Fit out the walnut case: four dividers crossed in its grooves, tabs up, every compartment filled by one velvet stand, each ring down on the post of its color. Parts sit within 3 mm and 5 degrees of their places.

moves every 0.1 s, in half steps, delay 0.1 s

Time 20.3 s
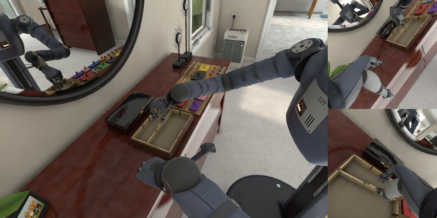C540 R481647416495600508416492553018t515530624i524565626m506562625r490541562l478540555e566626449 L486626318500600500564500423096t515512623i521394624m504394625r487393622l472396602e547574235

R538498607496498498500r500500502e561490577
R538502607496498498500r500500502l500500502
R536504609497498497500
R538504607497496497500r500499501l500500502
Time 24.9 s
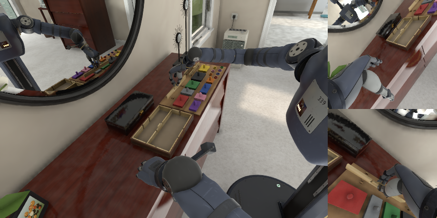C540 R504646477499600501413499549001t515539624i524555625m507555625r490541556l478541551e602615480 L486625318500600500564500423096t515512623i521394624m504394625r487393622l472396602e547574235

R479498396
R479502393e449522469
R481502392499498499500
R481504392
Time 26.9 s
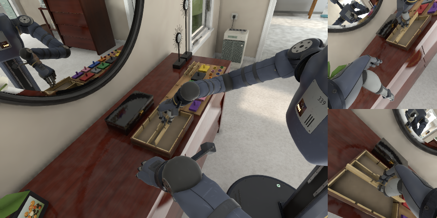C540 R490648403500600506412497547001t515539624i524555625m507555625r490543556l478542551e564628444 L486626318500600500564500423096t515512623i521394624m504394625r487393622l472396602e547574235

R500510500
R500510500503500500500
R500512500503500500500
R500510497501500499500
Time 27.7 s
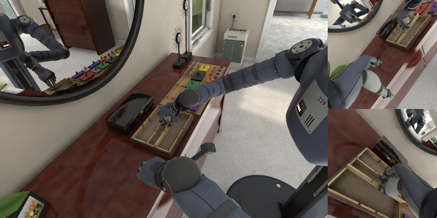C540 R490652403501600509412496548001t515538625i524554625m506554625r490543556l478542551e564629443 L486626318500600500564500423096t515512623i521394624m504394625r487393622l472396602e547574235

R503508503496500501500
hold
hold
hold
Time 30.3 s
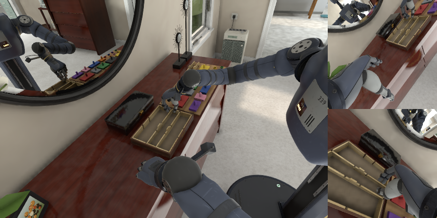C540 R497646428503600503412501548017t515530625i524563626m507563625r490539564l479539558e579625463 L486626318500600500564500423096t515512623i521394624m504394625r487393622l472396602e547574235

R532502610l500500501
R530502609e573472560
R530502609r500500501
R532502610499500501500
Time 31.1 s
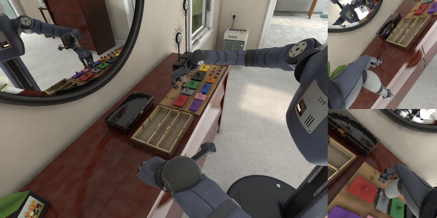C540 R510647475502600501412501548018t515530625i524563626m507563625r490540566l479539560e609612483 L486625318500600500564500423096t515512623i521394624m504394625r487393622l472396602e547574235

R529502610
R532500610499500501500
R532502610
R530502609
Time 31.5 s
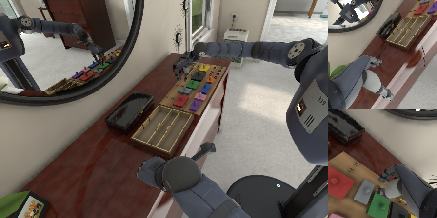C540 R517647499502600501412501548018t515530625i524563626m507563625r490540566l479539560e619605487 L486626318500600500564500423096t515512623i521394624m504394625r487393622l472396602e547574235

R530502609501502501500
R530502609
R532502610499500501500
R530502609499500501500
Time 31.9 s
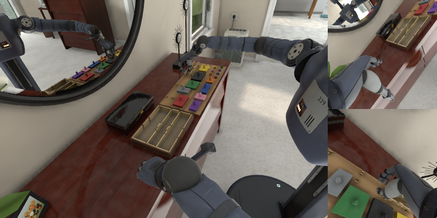C540 R523648523501600500412501548018t515530625i524563626m507563625r490540566l479539560e620602488 L486626318500600500564500423096t515512623i521394624m504394625r487393622l472396602e547574235

R529502607
R527502596
R523502580
R516500559
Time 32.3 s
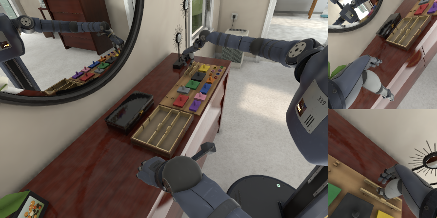C540 R529648545500600499412501548018t515530625i524563626m507563625r490540566l479539560e613604487 L486626318500600500564500423096t515512623i521394624m504394625r487393622l472396602e547574235

R510500537
R506500519
hold
R500500500
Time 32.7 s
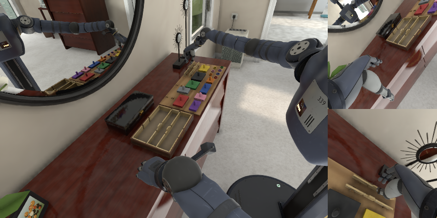C540 R531648552500600500412500548018t515530625i524563626m507563625r490540566l479539560e609603486 L486626318500600500564500423096t515512623i521394624m504394625r487393622l472396602e547574235

hold
R499502499
R500512500
R503524500500500503500
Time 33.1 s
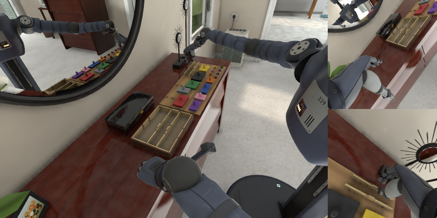C540 R531649552500600500412500548018t515530625i524563626m507563625r490540566l479539560e609604486 L486626318500600500564500423096t515512623i521394624m504394625r487393622l472396602e547574235

R503532500
R501534501
R500530500
R500522500
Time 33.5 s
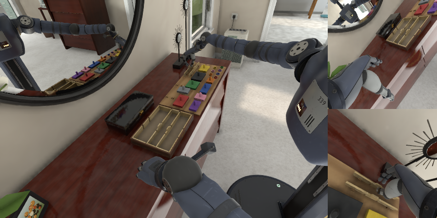C540 R532656552499600500412499548018t515530625i524563626m507563625r490540566l479539560e609607485 L486626318500600500564500423096t515512623i521394624m504394625r487393622l472396602e547574235

R500512497
hold
hold
Rt500506500i500495500m500496500
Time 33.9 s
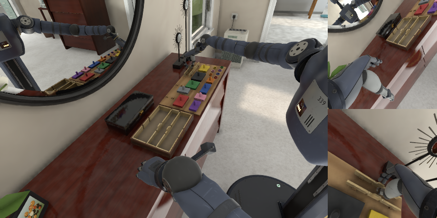C540 R532658552499600500412499548018t515530625i524563626m507563625r490540566l479539560e609607485 L486626318500600500564500423096t515512623i521394624m504394625r487393622l472396602e547574235

Rt500507500i500494500m500495500
Rt500507500i500493500m500495500
Rt500507499i500493499m500495500
Rt500506499i500493499m500495500
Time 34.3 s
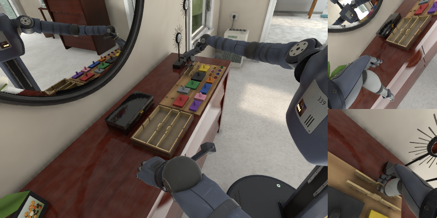C540 R532658552499600500412499548003t515538625i524556626m507557625r490540566l479539560e609607485 L486626318500600500564500423096t515512623i521394624m504394625r487393622l472396602e547574235

Rt500502500i499498500m500495500
Rt500505498i499498499m500499499
Rt501510497i498496498m499498498r500501498l500500498
Rt501513496i499495498m499497498r500500497l501500497
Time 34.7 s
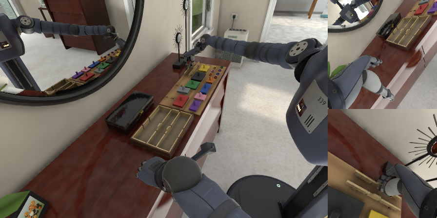C540 R532658552499600500412499548002t515538625i524555626m507555626r490540566l479539559e609607485 L486626318500600500564500423096t515512623i521394624m504394625r487393622l472396602e547574235

Rt501511496r500500497
Rt501510497m500496498r500500497l501501497
Rr500500497
hold
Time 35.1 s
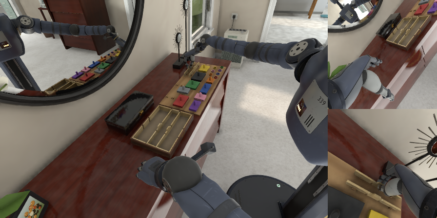C540 R532658552499600500412499548001t515539625i524555626m506555625r490540561l479540555e609607485 L486626318500600500564500423096t515512623i521394624m504394625r487393622l472396602e547574235

R500498500r500500497l500500498
R500486500
R500472500
R497452491500498500500r500501498l500501498e514476509
R494440479500494500500
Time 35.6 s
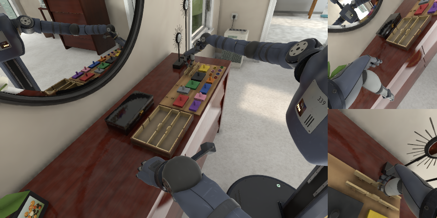C540 R531654552499600500412499548001t515539625i524555626m506555625r491540559l479540553e610605486 L486626318500600500564500423096t515512623i521394624m504394625r487393622l472396602e547574235

R485450449501484499500
R474470417500476500500r499501499l500501499
R466488400500472500500
R464496394500468500500
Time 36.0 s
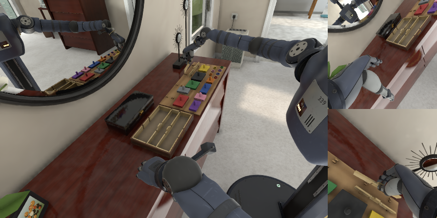C540 R527645539499600501407499536001t515539625i524555626m506555625r490541557l479541551e617602487 L486626318500600500564500423096t515512623i521394624m504394625r487393622l472396602e547574235

R465502393499466499500r500501499
R465502393499468499500
R464504391500468500500
R464502391500468500500
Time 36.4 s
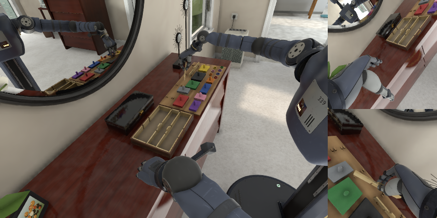C540 R519645515500600501401500513001t515539625i524555626m506555625r490542556l478542551e618604487 L486626318500600500564500423096t515512623i521394624m504394625r487393622l472396602e547574235

R464502391497468500500
R462500393497468500500
R464502394500468500500
R465502393500468500500e464520488
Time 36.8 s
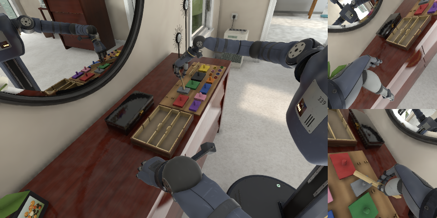C540 R512645492500600501401500489001t515539625i524555626m506555625r490542556l478542551e612609485 L486626318500600500564500423096t515512623i521394624m504394625r487393622l472396602e547574235

R465502393500468500500e459520486
R465500393500468500500
R465502393500468500500
R462502393500468500500
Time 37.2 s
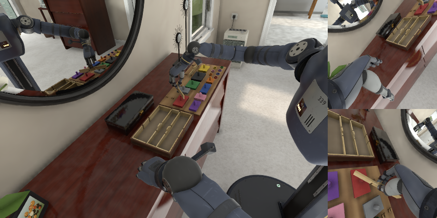C540 R504646469500600501406500465001t515539625i524555626m506555625r490542556l478542551e602614481 L486626318500600500564500423096t515512623i521394624m504394625r487393622l472396602e547574235

R462502393500468500500
R465500393500468500500
R465500393500468500500
R465502393499468501500
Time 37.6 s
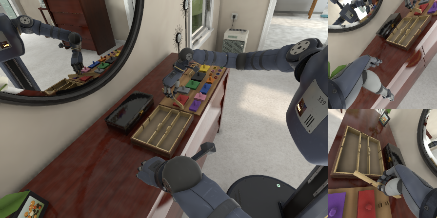C540 R496646445500600502417501444001t515539625i524555626m506556625r490542556l478542551e588618473 L486626318500600500564500423096t515512623i521394624m504394625r487393622l472396602e547574235

R464502394500468500500
R464502394500468500500
R465500393500468500500
R467500394500470500500
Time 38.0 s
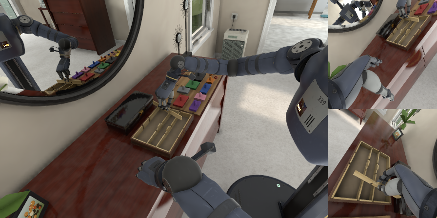C540 R488647422499600502433501425001t515539625i524555626m506556625r490542556l478542551e573620462 L486626318500600500564500423096t515512623i521394624m504394625r487393622l472396602e547574235

R470500407500472500500
R474502423500476500500
R481500444499484501500
R489500461499490501500
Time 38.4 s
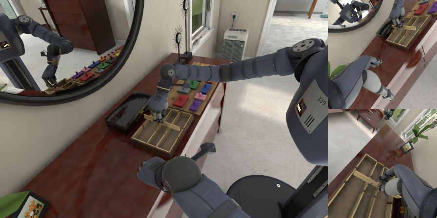C540 R482647403499600502449501414001t515539625i524555626m506556625r490542556l478542551e562619451 L486626318500600500564500423096t515512623i521394624m504394625r487393622l472396602e547574235

R495500483500494500500
R499500496500498500500
hold
hold
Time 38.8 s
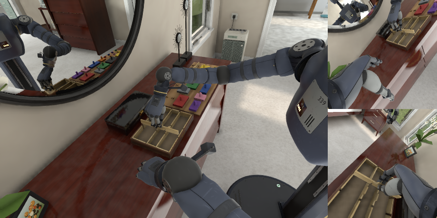C540 R481647400499600501452501412001t515539625i524555626m506556625r490542556l478542551e561619449 L486626318500600500564500423096t515512623i521394624m504394625r487393622l472396602e547574235

R500504500496504504500
R499508499491508505500
R500512500493506504500
R500510500498502504500
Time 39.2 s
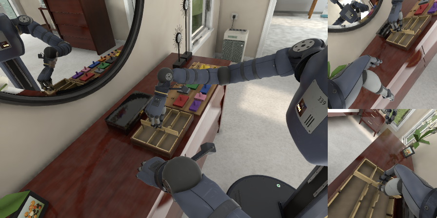C540 R481648399497600498449496414001t515539625i524555626m506556625r490542556l478542551e563621450 L486626318500600500564500423096t515512623i521394624m504394625r487393622l472396602e547574235

R501512499
R501512499503500503500
R504510499
R504508499
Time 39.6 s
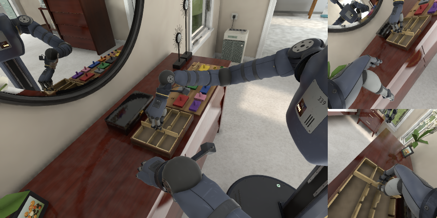C540 R481651399494600499449496414001t515539625i524555626m506556625r490542556l478542551e564623450 L486626318500600500564500423096t515512623i521394624m504394625r487393622l472396602e547574235

R503508500
R500508500499500499500
R499508501499500496500
R497506500497500494500
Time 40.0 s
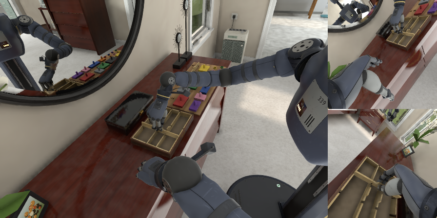C540 R481653399495600498449496414001t515539625i524555626m506556625r490542556l478542551e565623450 L486626318500600500564500423096t515512623i521394624m504394625r487393622l472396602e547574235

R499504501
hold
hold
R500500500
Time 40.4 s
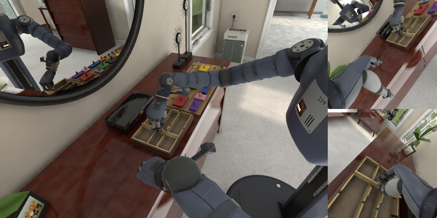C540 R481653399497600497449496414001t515539625i524555626m506556625r490542556l478542551e564623449 L486626318500600500564500423096t515512623i521394624m504394625r487393622l472396602e547574235

R500502500
R499506501499500499500
R499510501
R500514500499500499500
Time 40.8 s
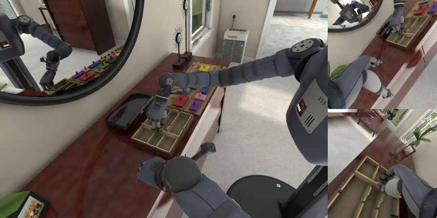C540 R481654399498600497449496414001t515539625i524555626m506556625r490542556l478542551e564624449 L486626318500600500564500423096t515512623i521394624m504394625r487393622l472396602e547574235

R500518500
R500518500
R500512500
hold
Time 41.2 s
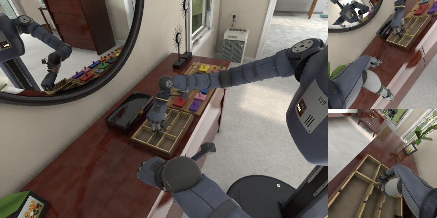C540 R481658399498600496449496414001t515539625i524555626m506556625r490542556l478542551e565625448 L486626318500600500564500423096t515512623i521394624m504394625r487393622l472396602e547574235

hold
Rt500507498i499496499m500497499r500501500
R500500500t500502499i500499499m500499499r500501500
R500498500t500499500i500501500m500501500r500499500
R500494500t500498500i500502500m500502500r500499500
R500480500t500497500i500503500m500503500
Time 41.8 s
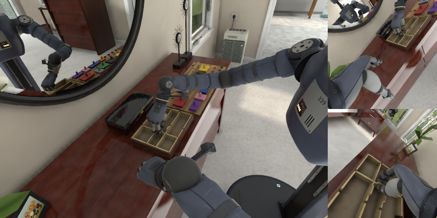C540 R481657399498600496449496414004t515537625i524556626m507557626r490542556l478542551e565625448 L486626318500600500564500423096t515512623i521394624m504394625r487393622l472396602e547574235

R500464503t500496500i500504500m500504500
R506452519501506499500t500493500i500507500m500506500r500500503l500500503
R517446539500512497500t500495500i499505500m500504500r500499504l500499503e514478539
R528460567499520499500r500499507l501498506
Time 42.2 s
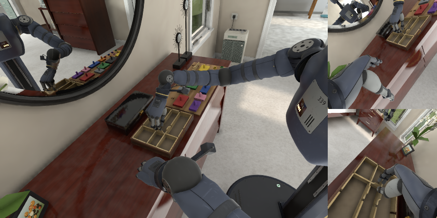C540 R482648403499600497445497416017t515531625i524562626m507563625r490541559l478541553e565621453 L486626318500600500564500423096t515512623i521394624m504394625r487393622l472396602e547574235

R535478590500526500500l500499503
R541494602500530500500r500499504l500500503
R542500603500530500500r500500502l500500502
R541502602500530497500r500500502
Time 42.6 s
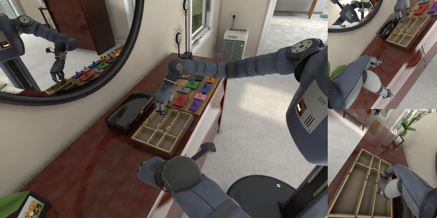C540 R491645424498600497429496430018t515531625i524563626m507563625r490540565l478540558e579621466 L486626318500600500564500423096t515512623i521394624m504394625r487393622l472396602e547574235

R541502602500530497500
R541502602500530497500l500499501
R541502602501530499500
R541502602500530500500
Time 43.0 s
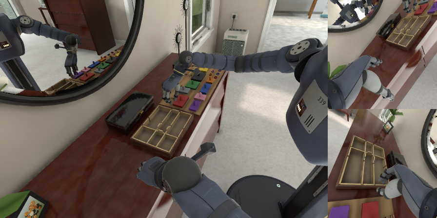C540 R499646446498600497415497448018t515530625i524563626m507563625r490540566l478539559e594618476 L486626318500600500564500423096t515512623i521394624m504394625r487393622l472396602e547574235

R542504600500530500500
R542502600501530499500
R541502602501530499500
R541502602500530497500
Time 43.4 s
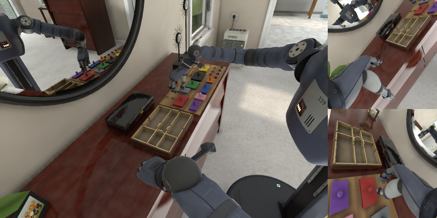C540 R508646468498600498405498469018t515530625i524563626m507563625r490540566l478539559e609613483 L486626318500600500564500423096t515512623i521394624m504394625r487393622l472396602e547574235

R541502602500530497500
R541502602501530499500e550458519
R541502602500532500500
R541502602500532500500
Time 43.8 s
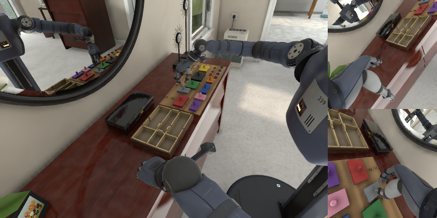C540 R517647491499600498400498491018t515530625i524563626m507563625r490540566l478539559e620605487 L486625318500600500564500423096t515512623i521394624m504394625r487393622l472396602e547574235

R539502600501530499500
R539502600501530499500
R541502602501530499500
R541502602501530499500
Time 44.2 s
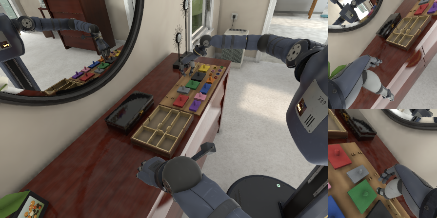C540 R526647513499600499401499514018t515530625i524563626m507563625r490540566l478539559e626598488 L486626318500600500564500423096t515512623i521394624m504394625r487393622l472396602e547574235

R541502602501530499500
R541502602501530499500
R539500597501530499500
R534500586501526499500
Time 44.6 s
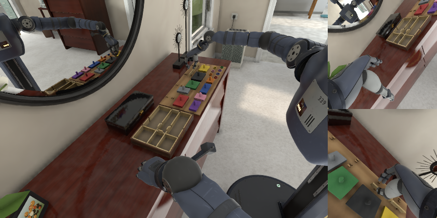C540 R534648535500600499407500536018t515530625i523563626m507563625r490540566l478539559e626597488 L486626318500600500564500423096t515512623i521394624m504394625r487393622l472396602e547574234

R529502572501522499500
R522502553501516499500
R514502536500510500500
R506500519501506501500
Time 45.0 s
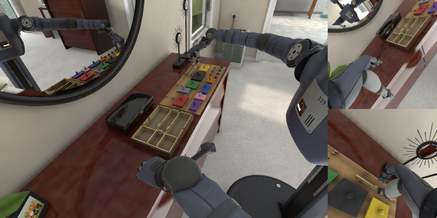C540 R539648547500600499412500547018t515530625i523563626m507563625r490540566l478539559e624599488 L486626318500600500564500423096t515512623i521394624m504394625r487393622l472396602e547574235

hold
R501498499501500499500
hold
R499500499
